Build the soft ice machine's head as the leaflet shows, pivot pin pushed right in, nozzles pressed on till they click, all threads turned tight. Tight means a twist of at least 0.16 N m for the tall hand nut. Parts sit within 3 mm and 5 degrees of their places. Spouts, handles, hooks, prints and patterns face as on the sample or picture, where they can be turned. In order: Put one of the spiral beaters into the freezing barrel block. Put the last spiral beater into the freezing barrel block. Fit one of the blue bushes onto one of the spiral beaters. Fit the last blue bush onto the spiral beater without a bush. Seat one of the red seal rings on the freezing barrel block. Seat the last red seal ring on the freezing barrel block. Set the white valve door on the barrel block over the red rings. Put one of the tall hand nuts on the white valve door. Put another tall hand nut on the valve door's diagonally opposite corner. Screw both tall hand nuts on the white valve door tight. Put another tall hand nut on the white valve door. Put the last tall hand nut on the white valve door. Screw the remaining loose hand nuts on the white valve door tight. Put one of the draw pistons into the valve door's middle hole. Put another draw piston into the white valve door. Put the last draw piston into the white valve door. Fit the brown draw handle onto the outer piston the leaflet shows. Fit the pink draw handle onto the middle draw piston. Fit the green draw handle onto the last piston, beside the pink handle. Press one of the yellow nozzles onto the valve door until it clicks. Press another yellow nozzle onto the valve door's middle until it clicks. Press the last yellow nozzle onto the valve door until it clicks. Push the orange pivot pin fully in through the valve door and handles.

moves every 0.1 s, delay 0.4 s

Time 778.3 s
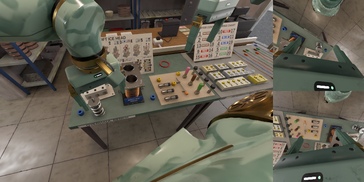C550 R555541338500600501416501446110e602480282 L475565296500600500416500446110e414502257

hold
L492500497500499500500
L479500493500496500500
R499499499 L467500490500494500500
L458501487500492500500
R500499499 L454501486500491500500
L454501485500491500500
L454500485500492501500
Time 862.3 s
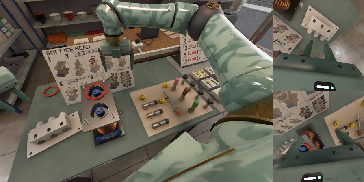C550 R480577350499600499599501510110e550524336 L397577296500600500436500423037e381514226

hold
hold
B500501497
B501505488
B503511475
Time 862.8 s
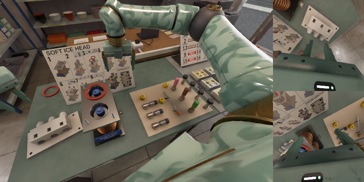C550 R481578351499600500599501510110e552525336 L397577296500600500436500423037e381514226

B504516463
B505520452
B507524442
B508528435
B508530429
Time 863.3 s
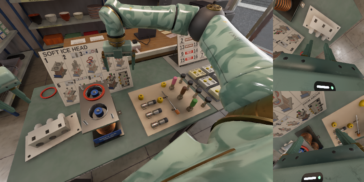C550 R481578351499600500599501510110e551524336 L397577296500600500436500423037e381514226

B509530426
B509530427
B509530428
B508529432
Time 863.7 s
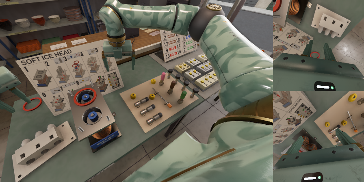C550 R481578351499600500600501510110e551524336 L397577296500600500436500423037e381514226

B507526438
B506522447
B505518458
R501500500 B504513469
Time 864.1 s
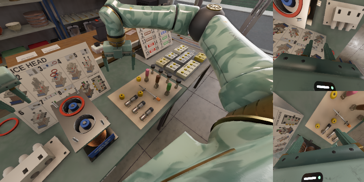C550 R481578351499600500599501510110e552524336 L397577296500600500436500423037e381514226

B502507482
hold
hold
hold
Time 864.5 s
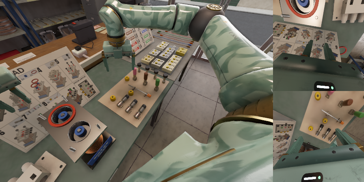C550 R481578351499600500599501510110e552524336 L397577296500600500436500423037e381514226

hold
L496504487500498500540
L492508474500496500540
L489511464500494500540
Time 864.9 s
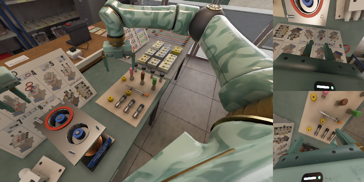C550 R481578351499600500599501510110e552525336 L397577296500600500436500423037e381514226

L486513458500492500536
L482513457500492500500
L479512458499492500500
L473510462499492500500
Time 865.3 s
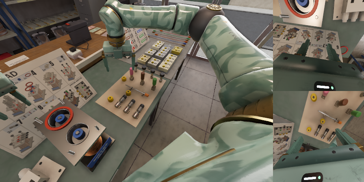C550 R481578351499600500599501510110e552525336 L394580289500600501440500420077e377516216

L467507466500492500500
L462504470500492500500
L459501474499492500500
L458500477499492500500
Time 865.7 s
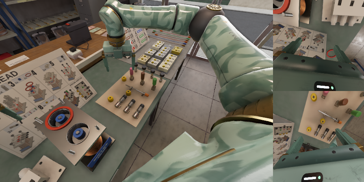C550 R481578351499600500599501510110e552525336 L387585272500600501449500414109e373519202

L457500479500492500500
L456502481500492500500
L456506485500491500500
L458515494500490501500
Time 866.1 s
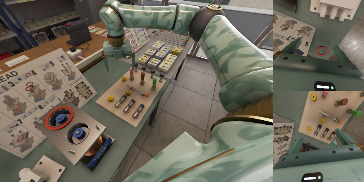C550 R481578351499600500599501510110e552525337 L369587258500600500461500408109e372524185

L463524505500490501500
L472531515500491500500
L480536523500492500500
L484537527500492501500
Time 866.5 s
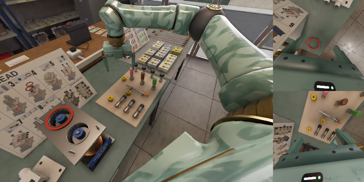C550 R481578351499600500599501510110e552525337 L351589250501600501472501404109e373525182

L487536528500492501500
L491530524500494501500
L495520517501496501500
L499510509
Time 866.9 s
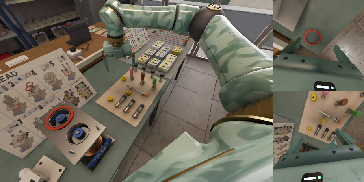C550 R481578351499600500599501510110e552525336 L338602255501600500486500401109e371530194

hold
hold
hold
L499509494
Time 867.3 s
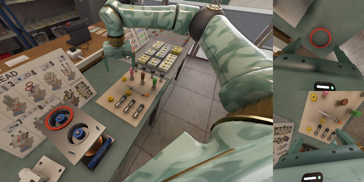C550 R481578351499600500599501510110e552524336 L333615264500600500495500400109e373537208

L499520489
L499526490
L500525495
L500518499500500501500
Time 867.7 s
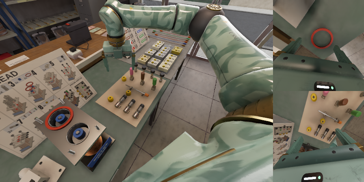C550 R481578351499600500599501510110e552525336 L333616265500600500496500400109e373539208

L500510500
hold
hold
hold
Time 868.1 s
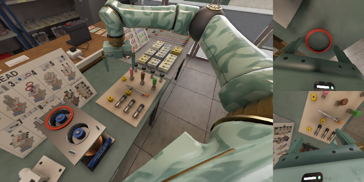C550 R481578351499600500599501510110e552525336 L333626262500600500496500400109e373543208

L500503500500499500468
hold
L500503499501500500500
L500501498501500500497
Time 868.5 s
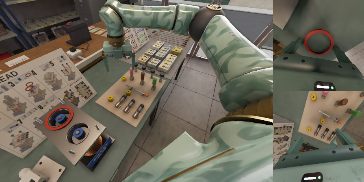C550 R481578351499600500599501510110e552525336 L333629262499600499495499400109e373545209

L500490499501500500490
L502475498
L510462493501501500510e494473478
L519456488500502500500e495470469
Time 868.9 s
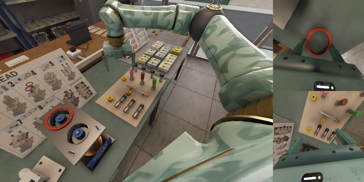C550 R481578351499600500599501510110e551525336 L332629262499600499496499400075e373545210

L523455486500502500500
L524456486500502499500
L524456485499502499500
L524456485499503499500
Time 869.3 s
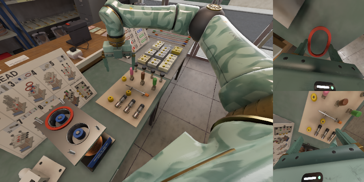C550 R481578351499600500599501510110e552525336 L336617260499600500495500400077e371535200

L524455486
L524456486500502499500
L524456485499503500500
L525456486499503500500
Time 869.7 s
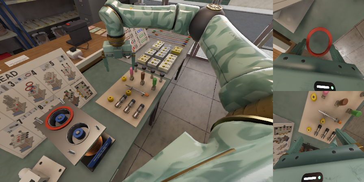C550 R481578351499600500599501510110e552524336 L346597254499600500492500400077e372526186

L530459488499502499500
L535464490499502499500
L541472494499503499500
L546480498
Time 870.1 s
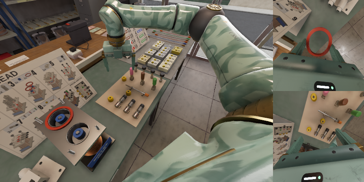C550 R481578351499600500599501510110e552524336 L355580249499600501488500401077e374523178

L550488502500502499500
L552495505500503500500e500490511
L552499506499503499500e499488515
L551500506499502499500e499488520
